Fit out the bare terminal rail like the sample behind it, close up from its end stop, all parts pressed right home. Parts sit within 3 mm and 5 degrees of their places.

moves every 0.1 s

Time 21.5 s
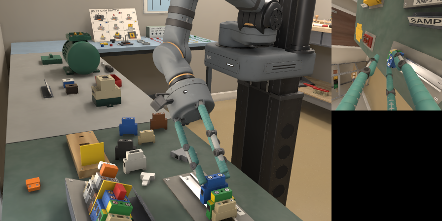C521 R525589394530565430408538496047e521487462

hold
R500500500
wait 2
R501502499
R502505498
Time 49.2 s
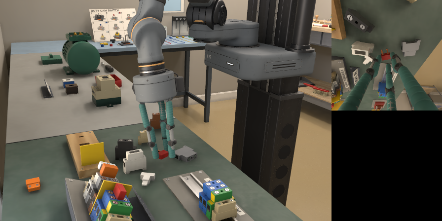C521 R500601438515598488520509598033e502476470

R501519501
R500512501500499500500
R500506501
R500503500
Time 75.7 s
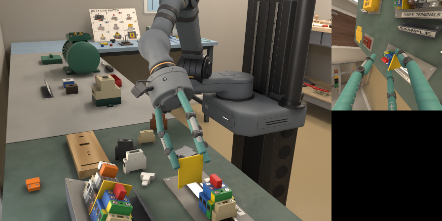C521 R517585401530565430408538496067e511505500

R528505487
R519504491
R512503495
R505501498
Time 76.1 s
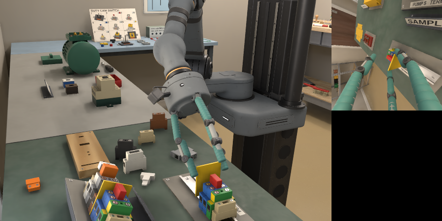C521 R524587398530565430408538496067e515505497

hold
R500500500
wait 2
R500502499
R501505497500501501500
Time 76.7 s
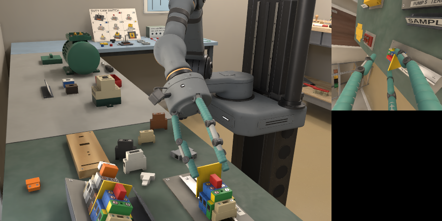C521 R524587398530565430408538496067e515505497

R502507496
R503509496
R501510497
R500511498500500501500
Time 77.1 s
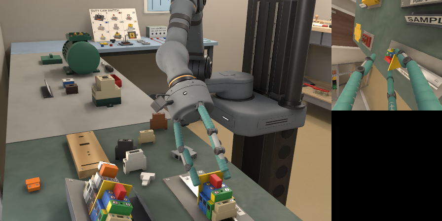C521 R525591396529565430407537497067e515507494

R500511499501500501500
R500513499502500501500
R500515499
R500517499503500502500
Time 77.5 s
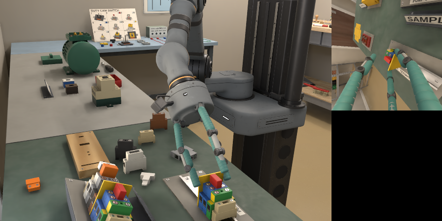C521 R525591396528565429407537497067e515507493

hold
hold
R500515499502500501500
R500513499501500501500
R500508499
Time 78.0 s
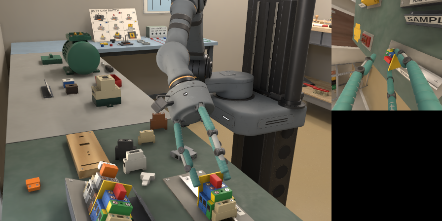C521 R525591396528565430407537497067e515507493

R500504500500500500500
R500502500
R500500500499500500510
R500499500
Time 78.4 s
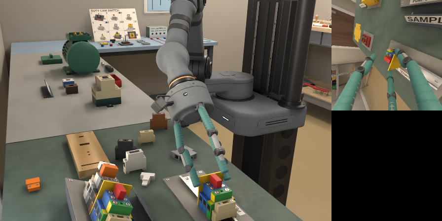C521 R525591396528565429407537497067e515507494

hold
hold
hold
hold
R499497501
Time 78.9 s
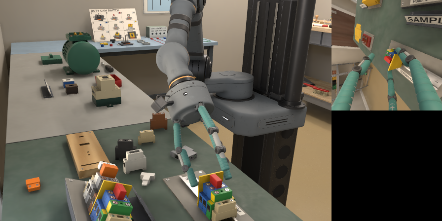C521 R525591396528565429407537496077e515507494

R499494502
R498489505
R497485508500500500479
R495484515500501500500
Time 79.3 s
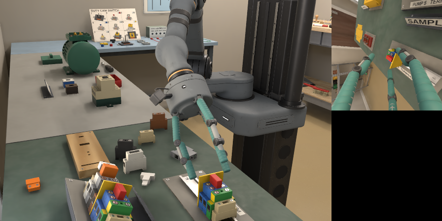C521 R524587398528564429407537496077e516505498

R494485522
R491488529500501500500
R489493535501501500500
R488498540501502500500
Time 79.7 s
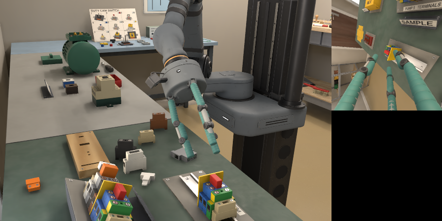C521 R520581410526565428407537499056e516500510

R488502543
R488503544500501499500
R488503544500502499500
R488503544501502500500
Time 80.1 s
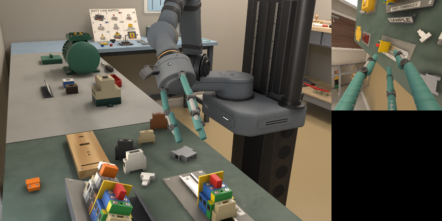C521 R515582429524564427407537502056e517498525

R487503544501502500500
R487503544
R487503544501502500500e503500534
R487503544501502500500e503501535
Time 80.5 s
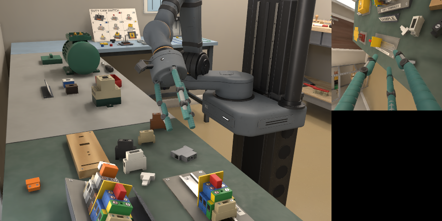C521 R510583448522565427407537505056e518497540

R488502545500502499500e503501533
R487502544e504501532
R487502544501501500500
R487503544501502500500
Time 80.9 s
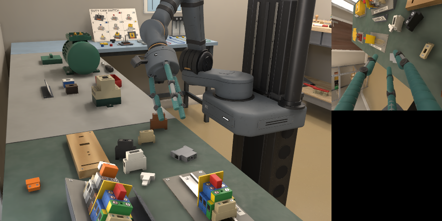C521 R504583467520564426407537507056e521497554

R487503543
R487503544500502499500
R487502544501502500500
R488502543501502500500
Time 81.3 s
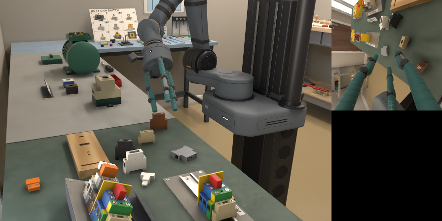C521 R499584486518564425408537511056e524497563

R488503541501502500500
R489503535500502499500
R491502528
R494501519
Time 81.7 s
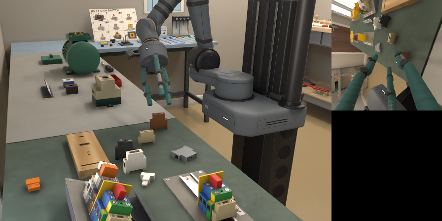C521 R495585501516564425408538513056e525497568

R496500511501500500500
R497500505
hold
hold
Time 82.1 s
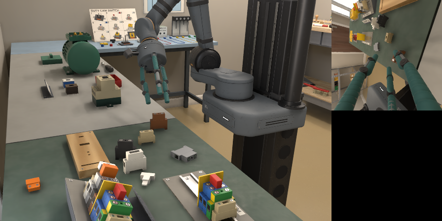C521 R494585504516565425408538513056e525497569

hold
hold
R500503499
R501506498
R501510496
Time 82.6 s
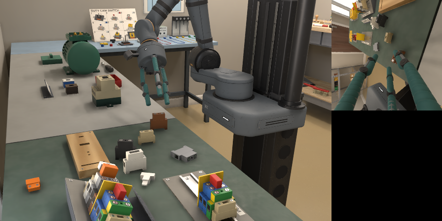C521 R494587504516564425408538513056e524498569

R501513495e492504500
R500515494e491506500
R501515495e491506498
R500514496500501501500e493505498
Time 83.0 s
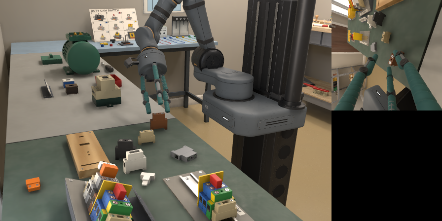C521 R494593501516565425408538513056e519500568

R500510497e495504498
R501506499
R500503499
hold
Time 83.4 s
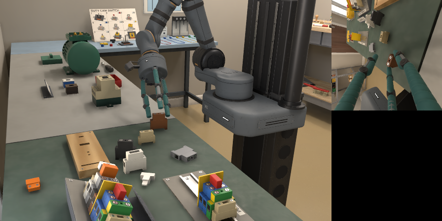C521 R494595500515565425408537514056e518501567

R500500500
R500500500500500500478
hold
hold
hold
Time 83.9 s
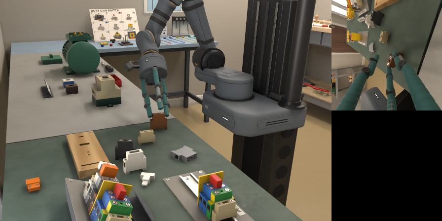C521 R494595500515565425408537514048e518501567

hold
hold
hold
hold
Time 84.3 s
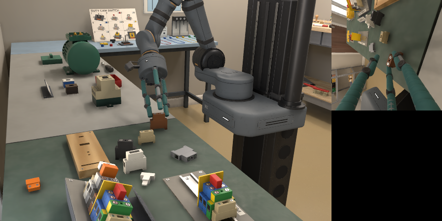C521 R494595500515565425408537514047e518501567

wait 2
R500497500
R500493499
R501488496
R503484492
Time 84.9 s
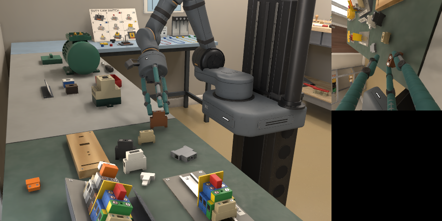C521 R494593500515565425408537514047e520500568

R505480484500499500500
R507478476500498500500
R510480466500497499500
R512483459
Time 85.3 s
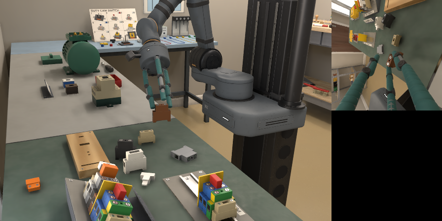C521 R497584490517565426408538512047e525498566

R512486455499498500500
R513489453499497500500
R514493451499497500500
R514496450499498500500
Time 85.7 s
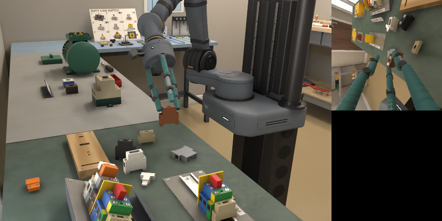C521 R503580470520565427408538508047e523497558

R514497451499498500500
R514498451499497500500
R514500451
R513502451500498501500
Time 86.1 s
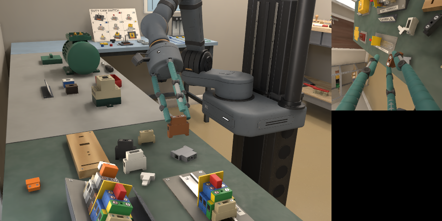C521 R508579451523565428408538504047e518499544

R514503451499497501500
R513505450499497500500e491512461
R513507451499498500500
R513509453499498500500
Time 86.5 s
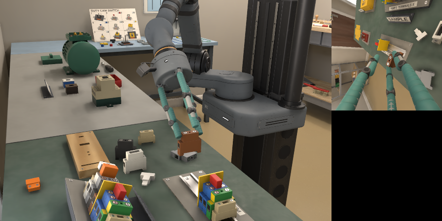C521 R515581427527565429407538500047e514503527

R512512454499498500500
R510515456500498500500
R508514463
R506513471499499501500
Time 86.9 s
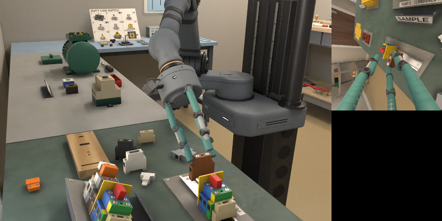C521 R520586410529565430408538497047e513508510

R504509481
R501506489
R500503496
R499502499
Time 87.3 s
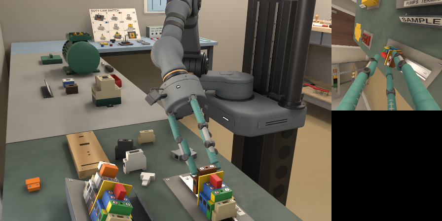C521 R522589403529565430407538496047e513511504

hold
hold
hold
R500502500
R501504499
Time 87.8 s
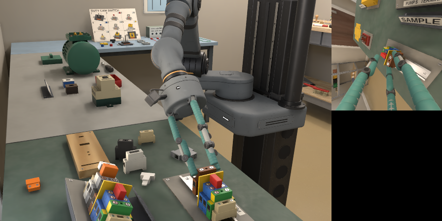C521 R522590403529565430407538496047e513511504

R502507497500499500500
R503509496500499501500
R502509497
R501509498
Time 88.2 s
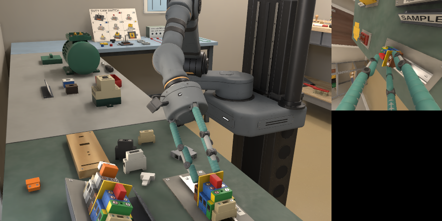C521 R523593401529565430407537495047e513513502

R500509499501500501500
R500510499
R500513499502500501500
R500516499
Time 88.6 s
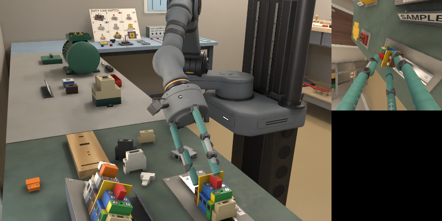C521 R523595401529565430407537495047e512514501

R500518500503500501500
R500519499
hold
R500520499
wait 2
R500517499
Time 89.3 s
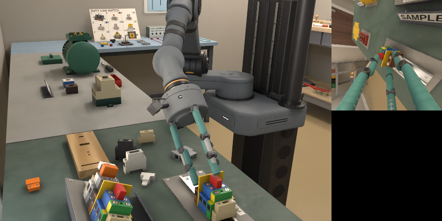C521 R523595401529565430407537495047e512514500

R500515500
R500510500502500501500
R500506500501500500500
R500503500
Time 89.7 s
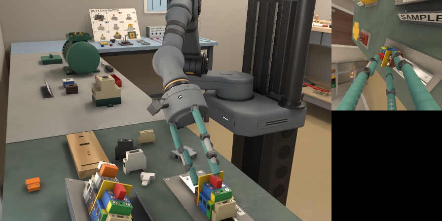C521 R523595401529565430407537495047e512514501

R500501500500500500510
R500501500500500500509
hold
hold
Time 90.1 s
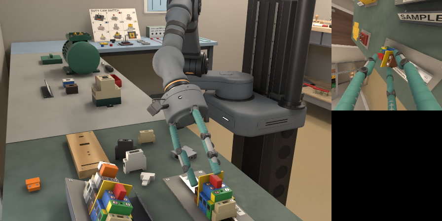C521 R523595401529565430407537495056e512514501

hold
hold
R499497501
R499493503
R497488505
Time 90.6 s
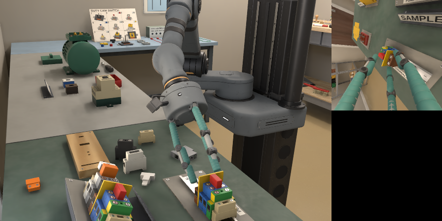C521 R523593402529565430407537495056e513513502

R495485508
R489483514500502500500
R483484521500504500500
R475488527501506500500
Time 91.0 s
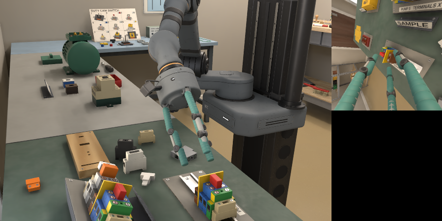C521 R517586409526565429407537499056e512508509

R471494530501508500500
R467498533501509500500
R465500535501509500500
R463501536500510499500
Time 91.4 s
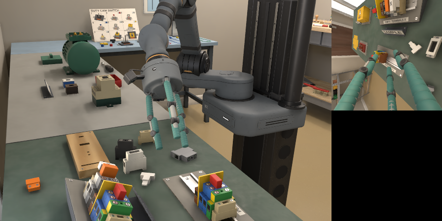C521 R502584423516566426408537512056e511504522

R464502536500510499500
R464502536500510500500
R464501536500510500500e499499527
R464502535500510500500e499500525
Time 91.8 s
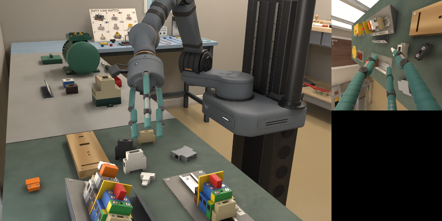C521 R487585439505565424411538526056e511503534

R466501534500509500500e499500523
R471501529500508500500
R476501523500507500500
R483501516500505500500
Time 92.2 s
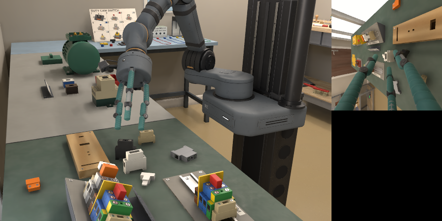C521 R475585451497564424415538536056e510503542

R490501510
R496501505501501500500
hold
R500500499
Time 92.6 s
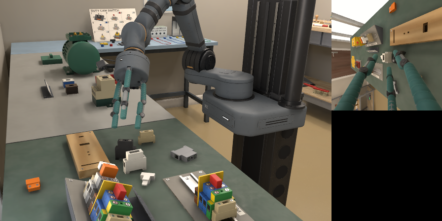C521 R473586453496565424415538537056e510503544

hold
hold
hold
R500503499
R500506498
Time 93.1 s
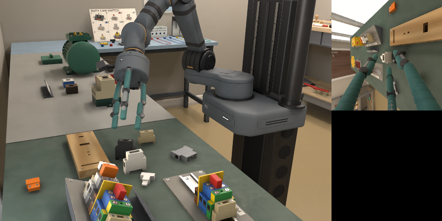C521 R473586452496565424415538537056e510503543

R500510496
R500512495499501500500
R500515494
R500515495
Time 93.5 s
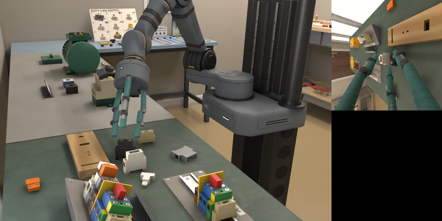C521 R473592450495565424415538538056e508506541

R500513495
R500510496
R500506498
R500503499
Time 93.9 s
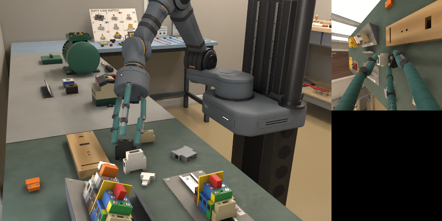C521 R473596449495564424415538538056e506508538

hold
hold
R500500500500500500478
hold
hold
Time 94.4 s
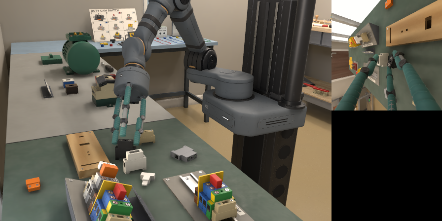C521 R473596449495564424415538538048e506508538

hold
hold
hold
hold
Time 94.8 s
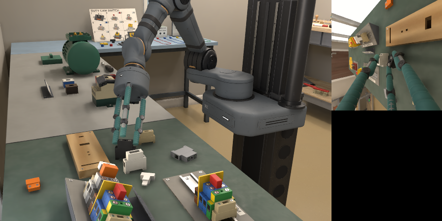C521 R473596449495564424415538538047e506508538

hold
R500497500
R501493500
R502486498500499500500
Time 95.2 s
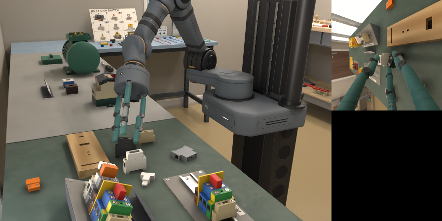C521 R473594449495564424415538538047e507507538

R505480496
R511474490500497500500
R517470485500495500500
R523470479501493500500
